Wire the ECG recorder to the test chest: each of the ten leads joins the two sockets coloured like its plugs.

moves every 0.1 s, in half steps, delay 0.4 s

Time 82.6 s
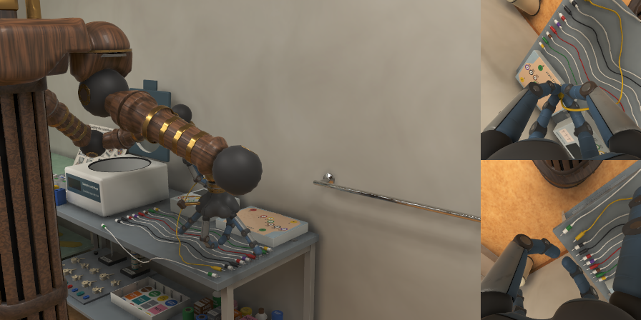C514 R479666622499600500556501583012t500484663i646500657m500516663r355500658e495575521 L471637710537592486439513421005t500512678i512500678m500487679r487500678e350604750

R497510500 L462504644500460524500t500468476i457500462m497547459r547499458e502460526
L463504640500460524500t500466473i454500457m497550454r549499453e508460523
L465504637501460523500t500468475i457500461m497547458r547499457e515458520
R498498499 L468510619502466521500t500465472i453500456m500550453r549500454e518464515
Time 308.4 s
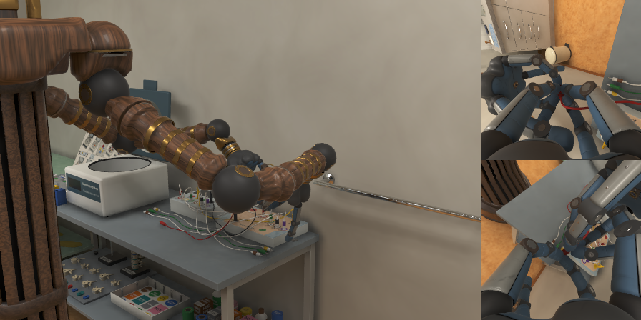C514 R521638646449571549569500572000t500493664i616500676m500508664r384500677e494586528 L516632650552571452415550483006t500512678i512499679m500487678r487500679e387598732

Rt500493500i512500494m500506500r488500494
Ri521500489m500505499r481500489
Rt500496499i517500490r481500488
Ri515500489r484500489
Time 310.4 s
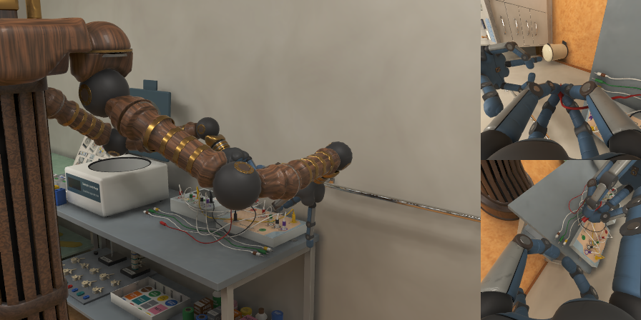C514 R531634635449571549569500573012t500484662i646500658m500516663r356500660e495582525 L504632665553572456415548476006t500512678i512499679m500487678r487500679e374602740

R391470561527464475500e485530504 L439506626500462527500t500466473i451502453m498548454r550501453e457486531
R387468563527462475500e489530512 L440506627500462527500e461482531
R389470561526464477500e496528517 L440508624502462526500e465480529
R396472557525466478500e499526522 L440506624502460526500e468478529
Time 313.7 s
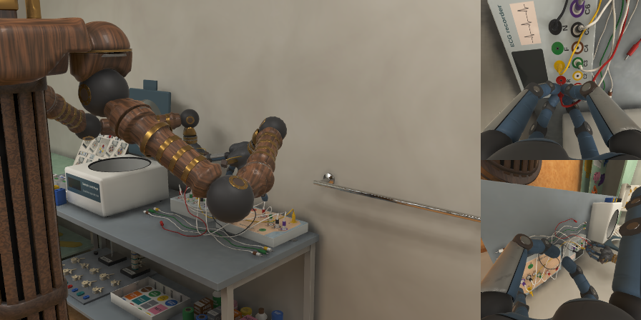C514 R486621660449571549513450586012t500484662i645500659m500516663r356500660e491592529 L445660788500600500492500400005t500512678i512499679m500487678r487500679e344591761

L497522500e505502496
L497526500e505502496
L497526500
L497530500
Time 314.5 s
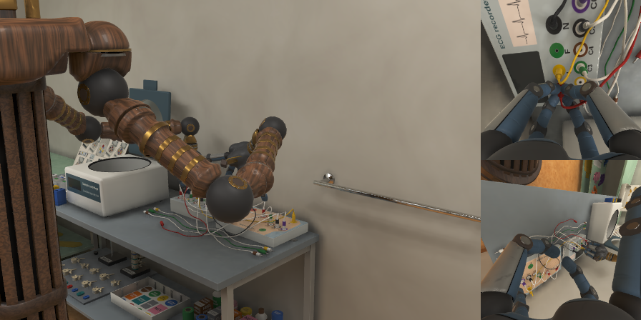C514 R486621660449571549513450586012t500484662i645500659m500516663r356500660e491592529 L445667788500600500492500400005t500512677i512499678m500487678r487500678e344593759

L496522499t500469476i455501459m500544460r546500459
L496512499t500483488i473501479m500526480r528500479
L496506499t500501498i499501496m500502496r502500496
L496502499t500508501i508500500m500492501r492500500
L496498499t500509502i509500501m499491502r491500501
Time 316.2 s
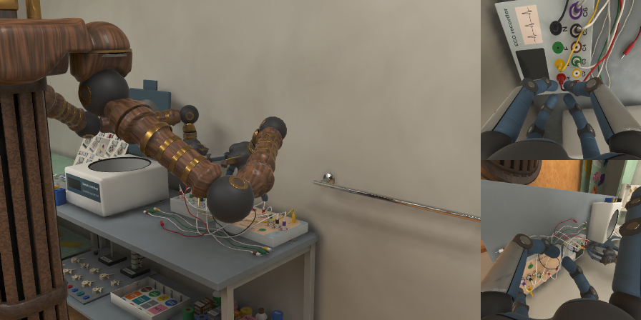C514 R486621660448571549513450586012t500484662i645500659m500516663r356500660e491592529 L445649788500600500492500400023t500521679i521500679m500479679r479500679e343586764

L497496500
hold
hold
Rt500499501m500500501
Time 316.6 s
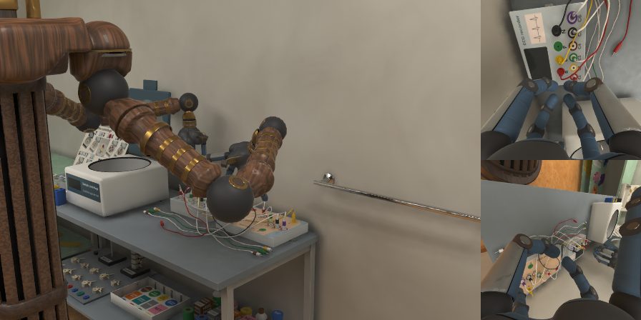C514 R486621660449571549513450586012t500484662i645500659m500516663r356500660e491592529 L445641788500600500492500400023t500521679i521500679m500479679r479500679e343583765

Rt500488509i497500503m500511509r501500501
Rt500461519i485500510m500540519r513500509
Rt500433518i473500516m500568518r526500515
Rt500427506i471500515m500572507r529500515
Rt500447497m500556497r520500510
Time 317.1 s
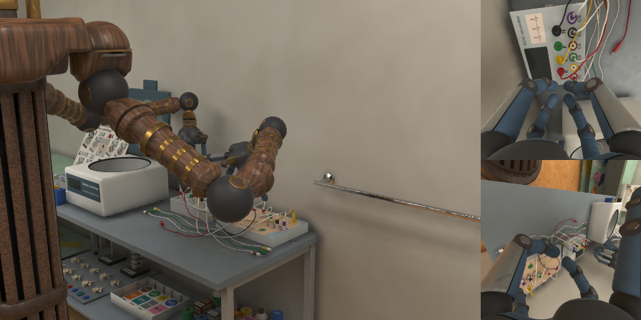C514 R486621660449571549513450586018t500481665i644500660m500518666r357500660e491592529 L445641788500600500492500400023t500521679i521500679m500479679r479500679e343583765

Ri490500504
Ri496500502r504500502
hold
Li501500500r499500500
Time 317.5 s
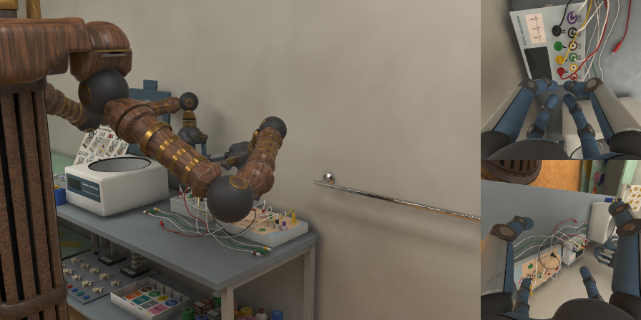C514 R486621660449571549513450586178t500399681i614500677m500597682r386500677e491592529 L445641788500600500492500400023t500521679i521500679m500479679r479500679e343583765

Lt500513504i517500506m500487504r483500506
Lt500542509i560500509m500459509r440500509
Lt500564504i590500497m500430504r410500497
Lt500566496i594500479m500428495r406500479
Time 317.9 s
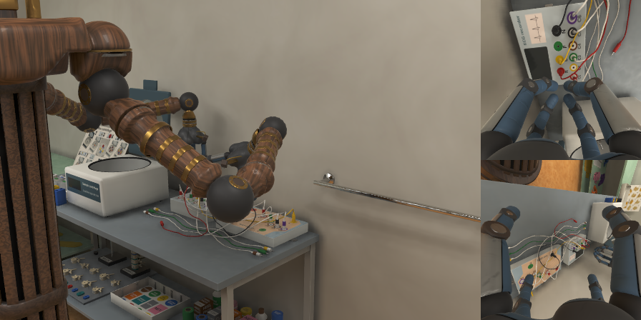C514 R486621660449571549513450586195t500391679i610500679m500609679r390500679e491592529 L445641788500600500492500400023t500521679i521500679m500479679r479500679e343583765

Lt500549491m500450491
Lr470500483
Lt500509497i514500490r489500492
Lt500502499i512500490r491500492
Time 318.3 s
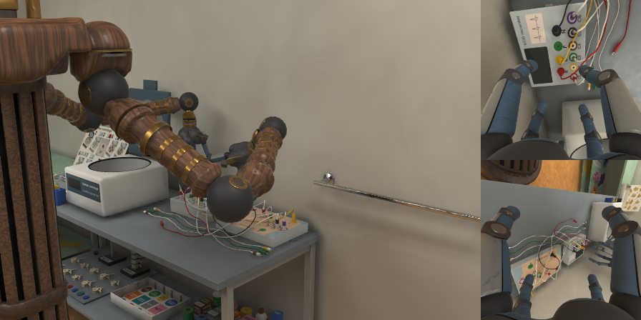C514 R486621660449571549513450586195t500391679i610500679m500609679r390500679e491592529 L445641788500600500492500400151t500585685i607500681m500415686r392500681e343583765

Lt500498500m500500499r491500492
Rt500506500i494500500m500495500r506500500 Lt500488500m500506500
Rt500512500i488500500m500489500r512500500 L497500498500502500500t500487500m500511500
Rt500511500i489500500m500489500 L493500493500506500500t500490499m500512500
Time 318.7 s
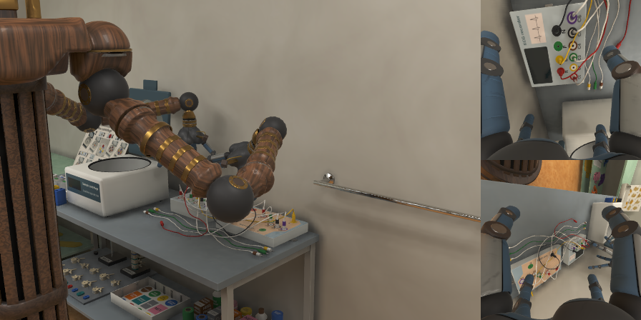C514 R486621660449571549513450586195t500391679i610500679m500609679r390500679e491592529 L445641788500600500492500400196t500610679i641500662m500391679r361500663e343583765

Rt500508499i489500499m500490499r510500499 L489500488500510500500t500494500m500511500
Rt500505499i489500499m500490499r510500499 L483502483500516500500t500495500m500511500
Rt500505500i489500500m500490500r511500500 L477504474500522500500t500495500m500512500
Rt500506500i488500500m500488500r512500500 L473506469500526500500t500494500m500511500
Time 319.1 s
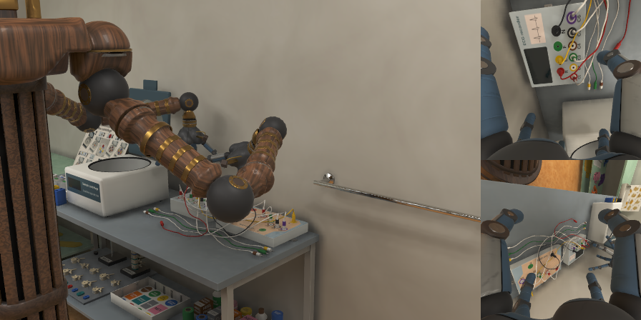C514 R486621660449571549513450586177t500402679i599500679m500599680r401500680e491592529 L444641787500600500490500401176t500597679i646500657m500402679r355500658e343583765

Rt500508500i487500500m500488500r512500500 L471506465498528499500t500493500m500512500
Rt500508500i488500500m500489500r512500500 L471506465498530499500t500492500m500512500e473508500
Rt500508500i488500500m500488500r512500500 L472506463500532500500t500492500m500512500e476502503
Rt500508500i488500500m500488500r512500500 L472504463500530500500t500492500m500512500e477502501
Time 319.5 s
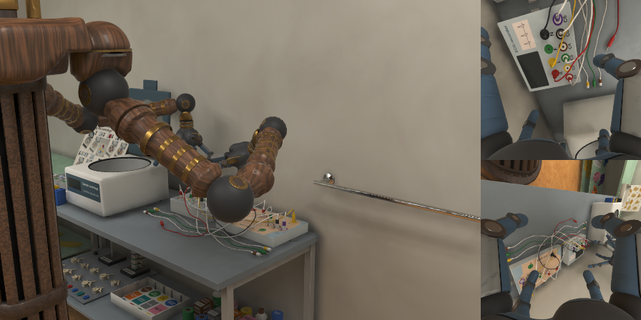C514 R486621660448571549513450586157t500409679i585500679m500586679r414500679e491592529 L440642782500600500474500403155t500590679i646500657m500416679r354500658e338585765

Rt500509500i488500500m500488500r512500500 L470506462499530502500t500492500m500512500
Rt500510500i488500500m500488500r512500500 L469506464499530502500t500492500m500512500
Rt500509500i488500500m500488500r512500500 L471506465499530502500t500492500m500512500
Rt500511500i488500500m500488500r512500500 L471504465500530500500t500490500m500512500
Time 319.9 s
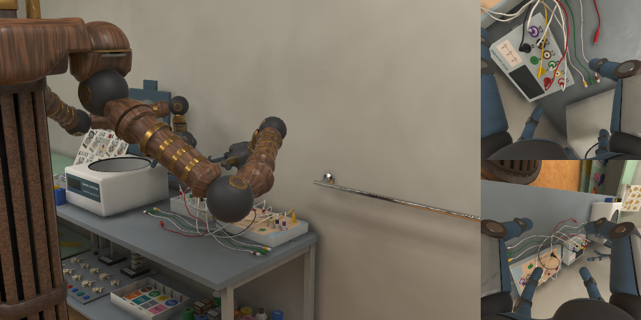C514 R486621660448571549513450586132t500420679i570500679m500571679r429500679e491592529 L435643774501600500452501412130t500580679i646500657m500430679r354500658e331587765

Rt500512500i488500500m500488500r512500500 L470506462498530499500t500488500m500512500
Rt500512500i488500500m500488500r512500500 L470506462497530500500t500488500m500512496
Rt500512500i488500500m500487500r512500500 L472506463499532502500t500488500m500513491e480496503
Rt500512500i488500500m500487500r512500500 L472506463500532500500t500488500m500510489e480494503
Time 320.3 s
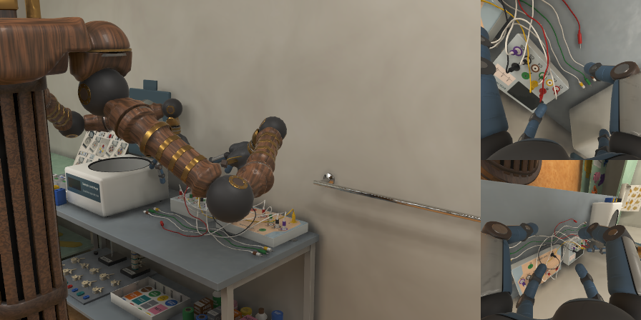C514 R486621660448571549513450586105t500432679i555500679m500557679r444500679e491592529 L429645766500600501433501426104t500569679i646500657m500445679r354500658e325589764

Rt500512500i488500500m500487500r513500500 L469506464500530500500t500487498m500511488
Rt500512500i495500500m500494500r506500500 L471506465499530502500t500487492m500511492
Rt500512500i495500500m500495500r506500500 L473506466499528502500t500488489m500511496
Rt500512500 L476516468499526502500t500490488m500510499
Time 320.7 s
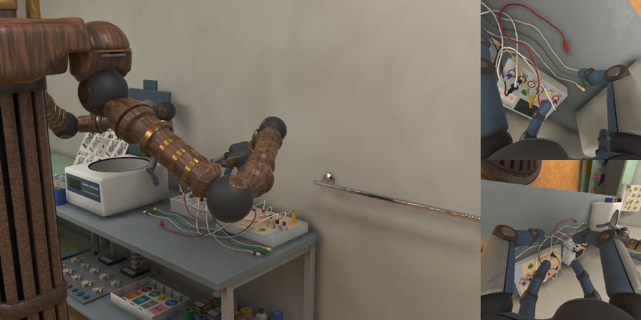C514 R486621660448571549513450586074t500448679i541500679m500542679r458500679e491592529 L423647758501600500417501444072t500553679i646500657m500461671r354500658e319589764

Rt500506497i487500495m500486495r514500495 L480532473500522500500t500488492m500512500
Rt500502500i499500500m500499500r501500500 L484550481500516500500t500491495m500507499
Rt500501501 L489568488498510499500t500493498m500506499e492522487
Rm500505502 L495580494t500496499m500504499
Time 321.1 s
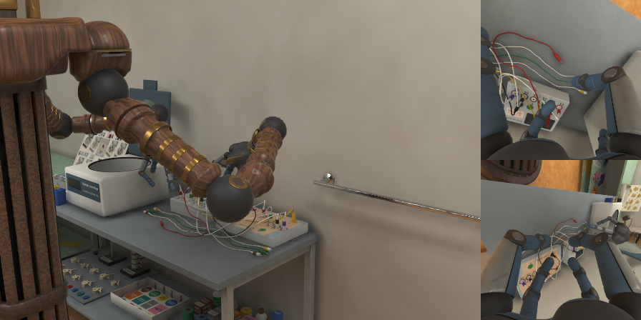C514 R486621660449571549513450586050t500464679i533500679m500534679r467500679e491592529 L417649750500600500407500464043t500536668i646500657m500474663r354500658e314590763

L496582499500500500500t500496500m500503500
Rr499500500 L497574498t500495500
L497562498t500495500
L498542499t500495500
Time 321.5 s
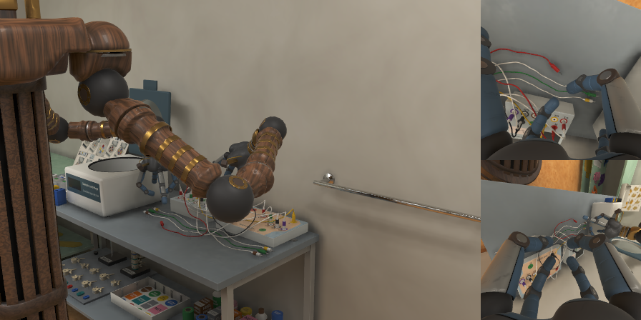C514 R486621660449571549513450586045t500467679i531500679m500532679r469500679e491592529 L415663747501600500404500472024t500526663i646500657m500483663r354500658e311595760

L497520500t500495500
L498508499t500499499m500501499
Lt500496497i496500503m500508495r503500503
Lt500498500i501500500m500500501r499500500
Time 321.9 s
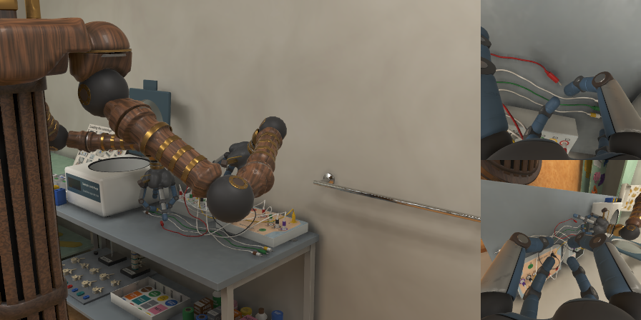C514 R486621660449571549513450586045t500467679i532500679m500532679r468500679e491592529 L415677747500600500404500472017t500520663i646500657m500484663r354500658e311601757

Lt500496498i498500502m500505497r502500502
Lt500500502i501500499m500496503r501500500
L498500499i501500499m500497502r499500499
L501504498m500496502e509496504
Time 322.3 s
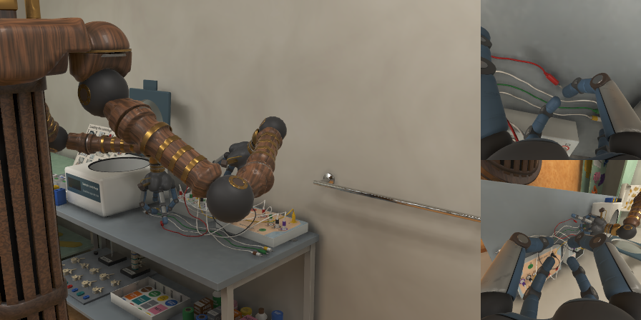C514 R486621660449571549513450586045t500467679i532500679m500532679r468500679e491592529 L415678747500600500404500471008t500516661i644500659m500488660r355500659e311601756

L503514500
L500524500
L498530499
L498532499
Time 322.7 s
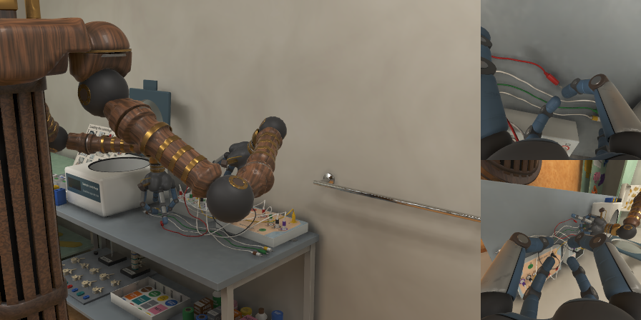C514 R486621660449571549513450586045t500467679i532500679m500532679r468500679e491592529 L415679747500600500404500471012t500516663i645500658m500485663r354500658e311601757

L497526500
L497514500
L497504500
L498500499
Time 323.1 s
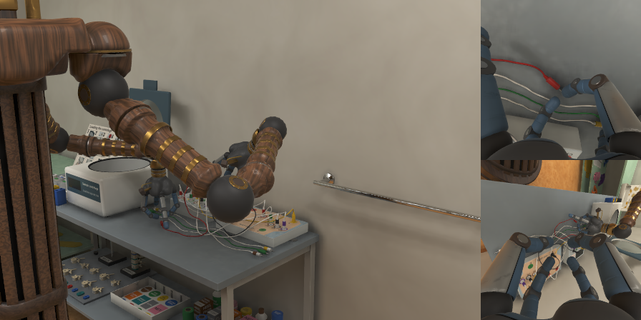C514 R486621660449571549513450586045t500467679i532500679m500532679r468500679e491592529 L416685747500600500404500471012t500516663i646500657m500484663r354500657e312603755

hold
hold
Lt500499500
Lt500495500m500505500
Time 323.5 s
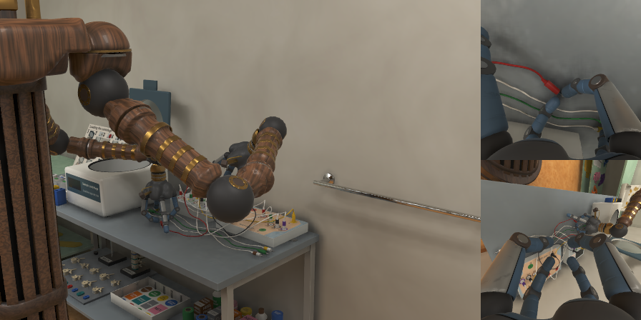C514 R486621660449571549513450586045t500467679i532500679m500532679r468500679e491592529 L416687747500600500404500471012t500516663i646500657m500484663r354500657e312604754

Lt500495500
Lt500495500m500505500
Lt500495500m500505500
Lt500495500m500505500
Lt500498498i500500501m500504497r501500501
Lt500491493i495500505m500513490r506500505
Lt500491492i493500506m500514488r507500506
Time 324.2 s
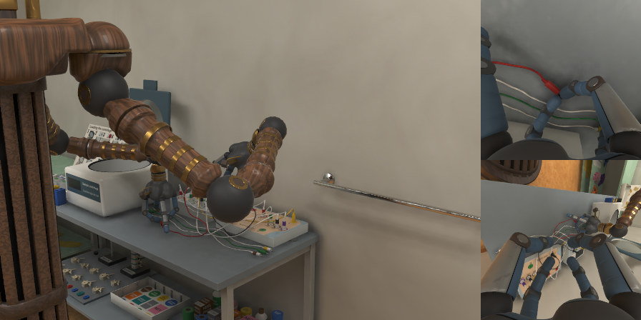C514 R486621660449571549513450586045t500467679i532500679m500532679r468500679e491592529 L416687747500600500404500471001t500510663i646500657m500489663r354500657e312604754

Lm500514489r508500506
Lt500490492i496500503m500515488r508500506
R494496505 Li494500504m500516487r508500506
R488492516 Lt500489491i493500505m500517486r508500505
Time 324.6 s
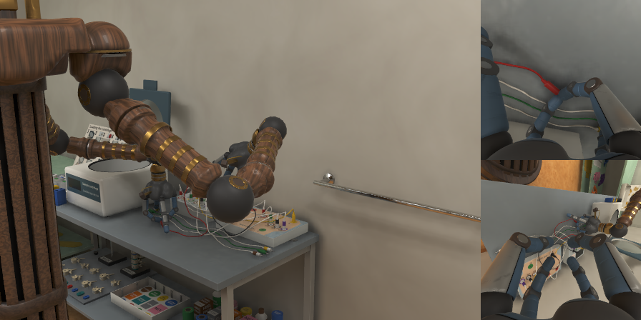C514 R486621660449571549513450586045t500467679i532500679m500532679r468500679e491592529 L416687747500600500404500471000t500507663i644500660m500491663r357500660e312604754

R476484542 L497492500i493500505r508500505
R462474571 L497480500t500488490i493500505m500518485r507500505
R449466594e548488581 L498464499m500519484
R442462606e554482594 L500448497497498498500t500488489i496500502m500520483r504500503
